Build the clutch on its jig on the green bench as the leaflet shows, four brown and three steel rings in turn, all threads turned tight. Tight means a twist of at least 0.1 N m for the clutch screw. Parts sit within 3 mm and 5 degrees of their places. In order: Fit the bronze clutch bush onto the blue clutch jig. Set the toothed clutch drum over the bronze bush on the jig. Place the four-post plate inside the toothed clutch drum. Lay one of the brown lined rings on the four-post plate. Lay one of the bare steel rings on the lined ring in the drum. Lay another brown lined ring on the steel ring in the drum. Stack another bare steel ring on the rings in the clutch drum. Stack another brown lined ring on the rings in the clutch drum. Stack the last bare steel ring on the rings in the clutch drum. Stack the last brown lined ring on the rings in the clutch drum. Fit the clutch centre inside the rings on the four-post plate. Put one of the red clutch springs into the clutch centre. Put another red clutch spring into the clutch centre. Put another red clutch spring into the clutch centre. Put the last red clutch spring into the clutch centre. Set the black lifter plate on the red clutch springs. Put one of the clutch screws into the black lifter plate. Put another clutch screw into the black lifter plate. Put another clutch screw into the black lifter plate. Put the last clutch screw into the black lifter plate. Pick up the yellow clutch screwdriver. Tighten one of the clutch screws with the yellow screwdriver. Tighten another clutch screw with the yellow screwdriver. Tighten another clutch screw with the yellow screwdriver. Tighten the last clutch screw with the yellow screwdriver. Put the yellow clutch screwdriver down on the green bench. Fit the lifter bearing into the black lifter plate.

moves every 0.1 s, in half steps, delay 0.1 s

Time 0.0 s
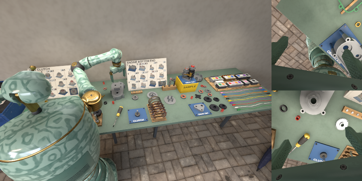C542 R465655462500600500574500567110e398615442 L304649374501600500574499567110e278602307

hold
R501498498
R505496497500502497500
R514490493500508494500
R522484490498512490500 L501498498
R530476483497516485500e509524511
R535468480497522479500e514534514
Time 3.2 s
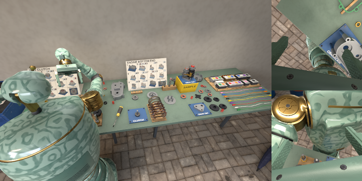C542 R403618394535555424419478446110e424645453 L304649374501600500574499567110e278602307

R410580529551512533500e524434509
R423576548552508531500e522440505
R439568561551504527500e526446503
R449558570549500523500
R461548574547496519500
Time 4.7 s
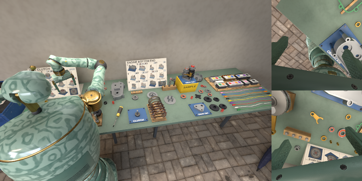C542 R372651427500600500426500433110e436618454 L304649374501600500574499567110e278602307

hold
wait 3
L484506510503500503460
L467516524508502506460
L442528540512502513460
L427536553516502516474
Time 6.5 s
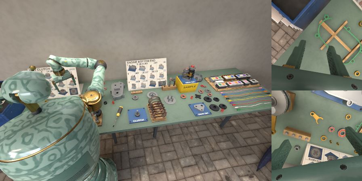C542 R372651427500600500426500433110e436618454 L270665399478594526577500563044e274622313

hold
hold
L501498498
L501496498
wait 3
B499504500
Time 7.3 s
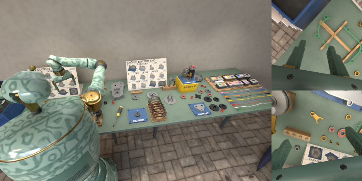C542 R372651427500600500426500433110e436618454 L270665399478594526577500563044e274622313

B497513500
B495525500
B494532500
B494531500
B496520500
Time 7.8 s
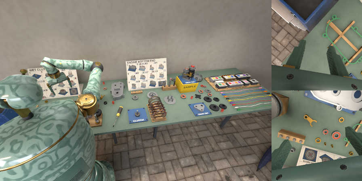C542 R366651418500600500426500433110e431618447 L264665390478594526577500563044e269622306

B498508496
B500501483
B500501465
B499502449
B498504440
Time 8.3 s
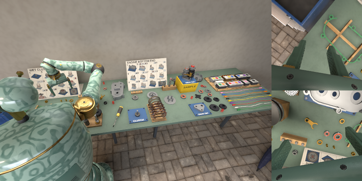C542 R371651418500600500422500438110e434618441 L267665397480594528581500558044e265622308

B499504437
B499504443
B499502456
B499501475
hold
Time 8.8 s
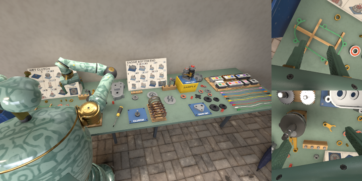C542 R391651419500600500411500454110e458618430 L285665418486594531591500541044e266622333

hold
hold
hold
hold
hold
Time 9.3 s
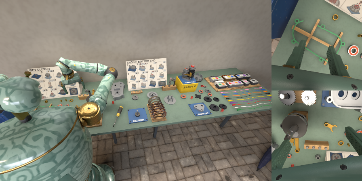C542 R391651419500600500411500454110e460618429 L285665419486594531591500541044e266622335

hold
L503514515
L506534534
L508558556
L509572573
L511582583
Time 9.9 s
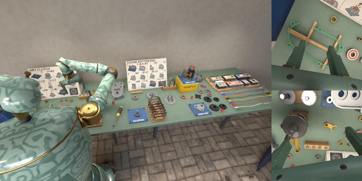C542 R391651419500600500411500454110e460618429 L286671425486594531591500541044e269626340

L512586586
L513584584
L511578577
L508560562
L505540541
